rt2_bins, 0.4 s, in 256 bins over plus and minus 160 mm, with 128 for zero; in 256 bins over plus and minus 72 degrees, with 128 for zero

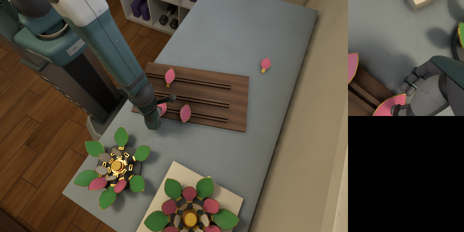R 489 -55 39, -15 58 -80, 19 -78 -60, 28, tips 15 25 124, 21 68 125, 4 68 125. Base. Camera 701 -266 710, -21 32 -92, 89 46 -4

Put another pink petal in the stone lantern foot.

0 123 146 130 128 128 128 181 128 128 128 128 128 128 128 128 128 128 128 128
